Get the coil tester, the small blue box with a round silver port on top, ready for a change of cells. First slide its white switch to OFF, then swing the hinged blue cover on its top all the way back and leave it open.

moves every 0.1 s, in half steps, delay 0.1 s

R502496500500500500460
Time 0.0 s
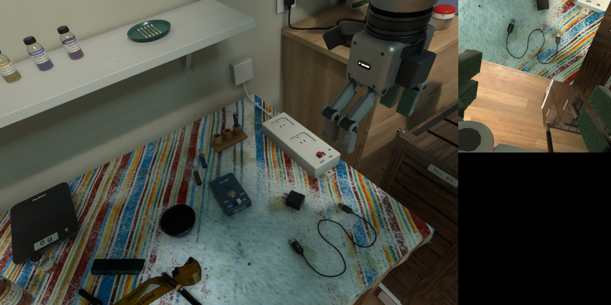C546 R545579332500600500585500553112

R494506504500494502460
R481524513502484506460
R469538520503474510500
R464542525503468514500
R462546527505466516460
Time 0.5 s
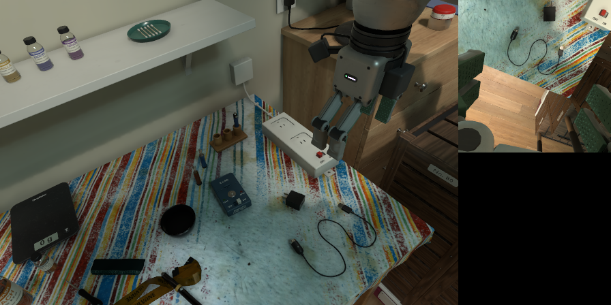C546 R537588337493600501572505569077

R460546527505466516466
R460548527505468514500
R460546529503468514500
R460546527503466516500
R460546527505466516500
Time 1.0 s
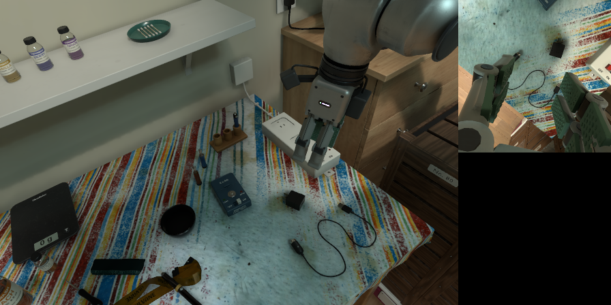C546 R527600344482598500550509586056

R460548527505466516500
R458546527503466514500
R460548527503466514500
R460546527503466516500
R460546527505466516500
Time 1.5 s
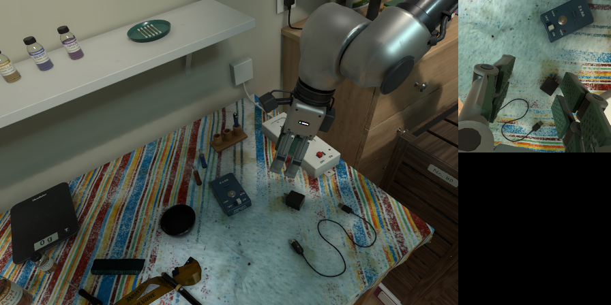C546 R514615352469595495516510598056

R460546527505466514500
R458546527503466514500
R458546527503466516500
R460548527503466516500
R460546527505466514500
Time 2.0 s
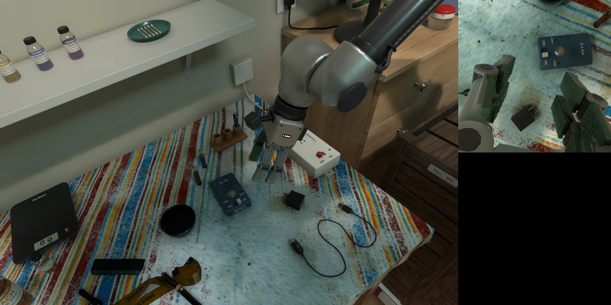C546 R502629359460591487483507598056

R460546527505466514500
R460546525503468514500
R465540522503472514500
R473530518503476510500
R485516511502484506500
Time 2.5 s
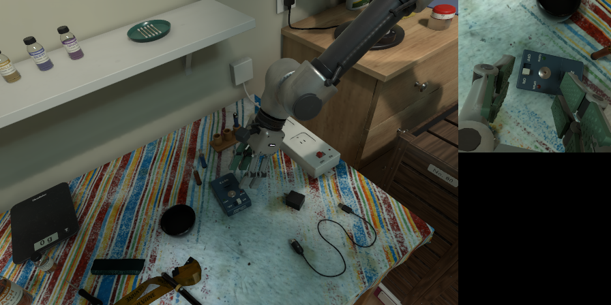C546 R492641365456587479458501591056

R494506504
R502498500
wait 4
R504494498
R506492498
hold
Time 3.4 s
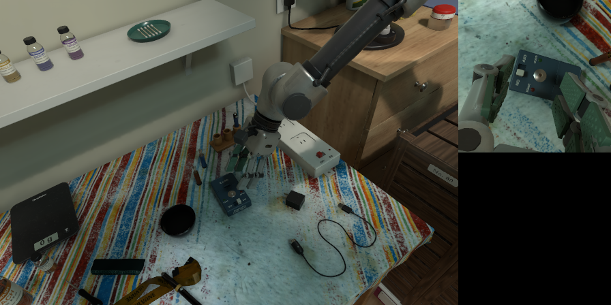C546 R492641365455587478457500590056

hold
hold
R499508482500500500460
R497522464
R497534456500498502500
R495536460
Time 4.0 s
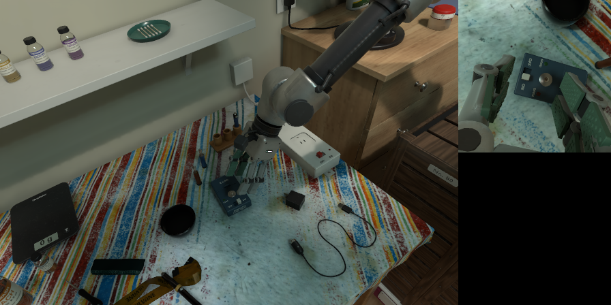C546 R491645359455587478456500590056

R492532470
R489524485
R492518495
R494514496
R492506495
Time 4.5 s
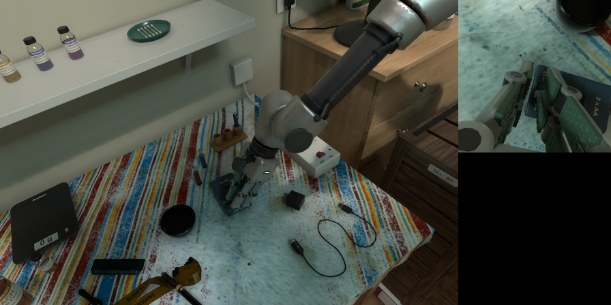C546 R489652355455587478456500590016

R492502495
R492502495
R494502496
R498496498
R502486502
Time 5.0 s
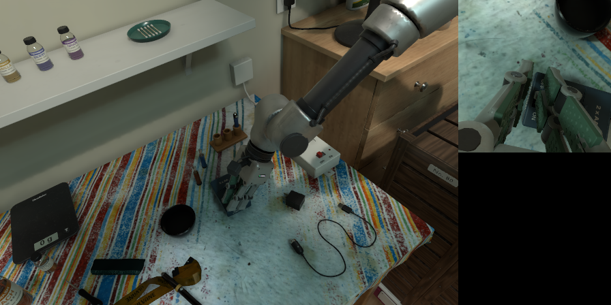C546 R486652354455586478456500590016

R504474522
R503464548
R497466570
R493474573
R495484548
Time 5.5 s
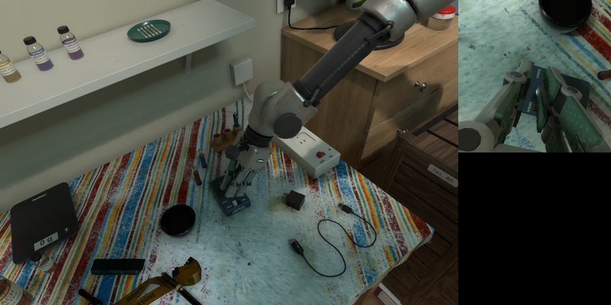C546 R485646367455586478456500590016

hold
R502496500
hold
hold
hold
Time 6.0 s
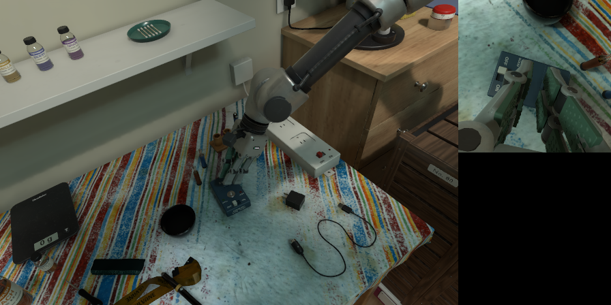C546 R485645369455586478456500590016

R486512507500502500500
R471526512
R469532510
R476524502
R488516497
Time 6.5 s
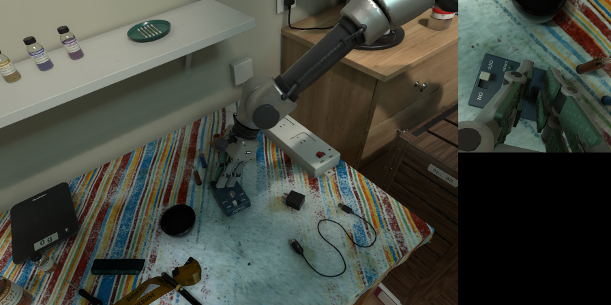C546 R478652371455587478457500590016

R496508496
hold
hold
R502496500500500500484
hold
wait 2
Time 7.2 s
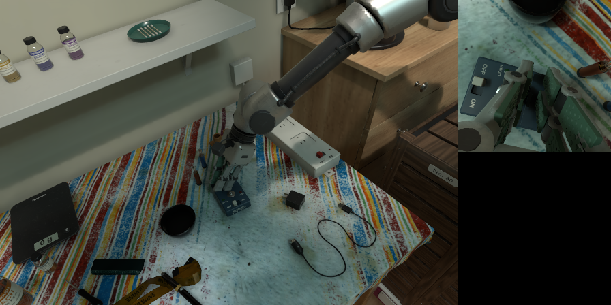C546 R477653370455587478457500590015

hold
hold
hold
R504494500498500498500
R502494500494500498500
R500494502494500496500
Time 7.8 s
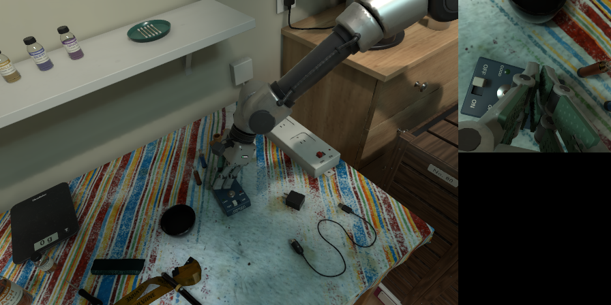C546 R477653370456587476457502590003

R500492502494500496500
R502492502492500497500
R502492502490500497500
R502494504490500495500
R500492506485500493500
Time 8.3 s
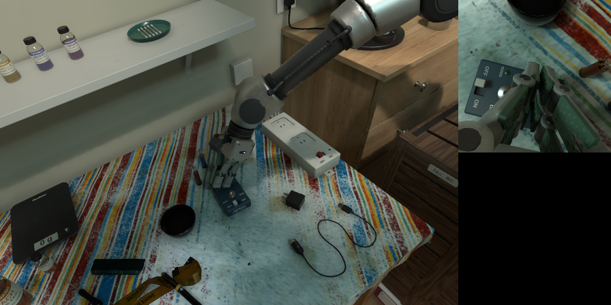C546 R477652371459586470457511590003

R499490508477500490500
R497488510471500488500
R497488510469500486500
R497486510469500486500
R498490506479500491500
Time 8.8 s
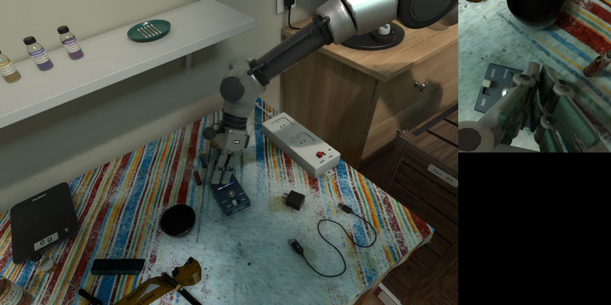C546 R476650373468581452460535585003

hold
hold
hold
hold
R504496502500500500524
hold
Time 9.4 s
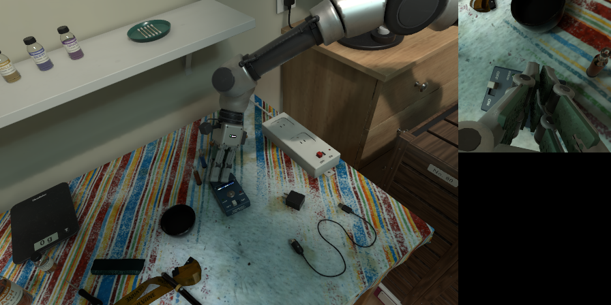C546 R476650374470579447461541583003

hold
hold
hold
hold
R502496498502498502500
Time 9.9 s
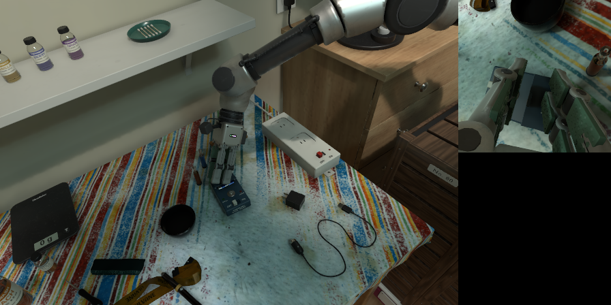C546 R476650374470579447461541582030

R506496500514498505500
R512496499529500510500
R514496497535500514500
R512498495535500514500
R510502495537500511500
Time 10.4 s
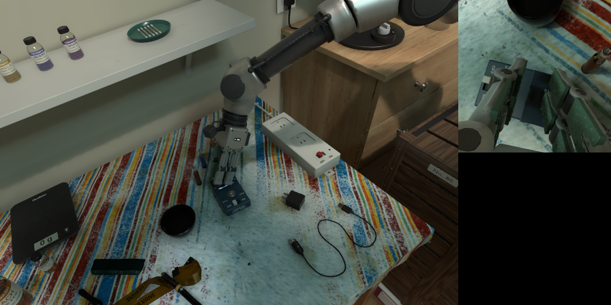C546 R478650374464586462458521588030

R508506495537500511500
R506506496537500513500
R504506498537500513500
R500500498535502514500
R498496500533502514500
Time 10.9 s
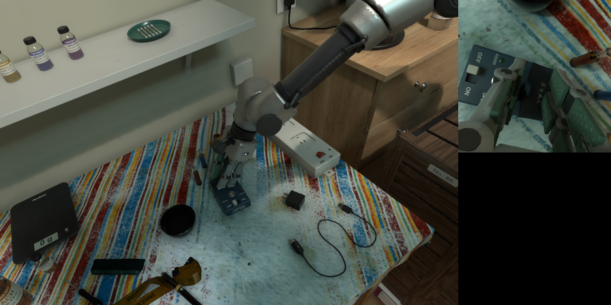C546 R479652374455589491457487589030

R498484498525500512500
R498472502517500509500
R495464512510500505500
R493468521504500502488
R492476525498500500500
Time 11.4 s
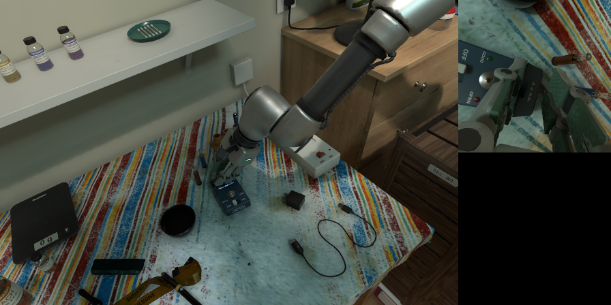C546 R477647376449586506459469586030

R492482523496500500500
R490490525496500498500
R490496527494500496500
R491498521
R497500512
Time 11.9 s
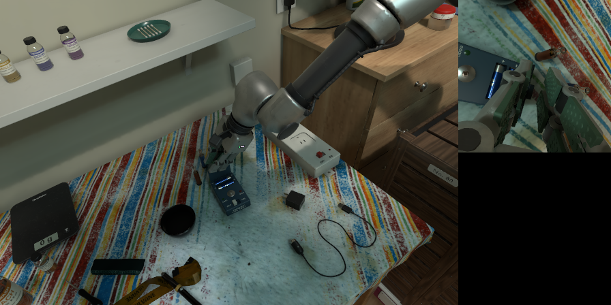C546 R474645382450587502458474587018

R500498506
R500496504
hold
hold
R506474502498500500500
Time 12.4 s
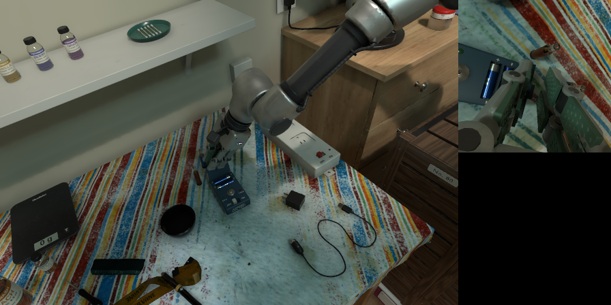C546 R473645384450587502458474587018

R514450499494500498540
R539436483490500495540
R566440465487500493540
R577456454483500493540
R577474456483500491540
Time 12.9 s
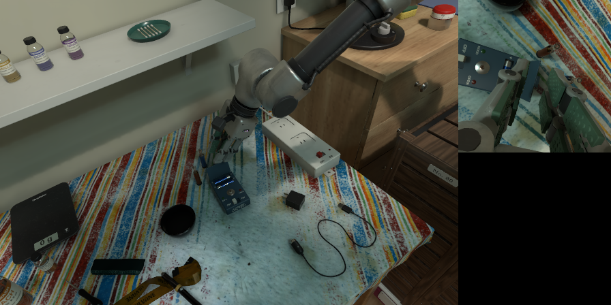C546 R483633379453588495458482589046

R564488463485500491540
R546492473489500493540
R527496484496500496538
hold
hold
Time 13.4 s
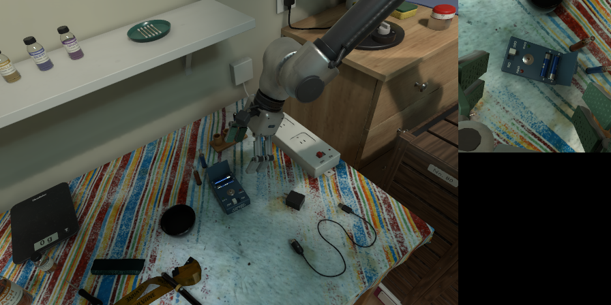C546 R495631372457589487457492590111

hold
hold
hold
hold
hold
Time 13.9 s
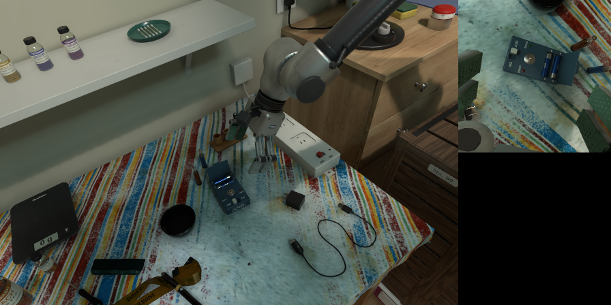C546 R495631372457590487457492590112

hold
hold
hold
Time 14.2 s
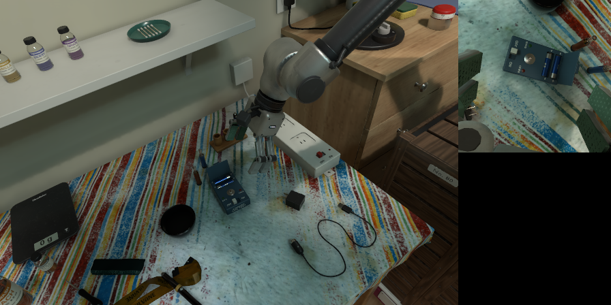C546 R495631372457590487457492590112

hold
hold
hold
hold
hold
hold
hold
hold
hold
hold
hold
hold
hold
hold
hold
R502496500
done
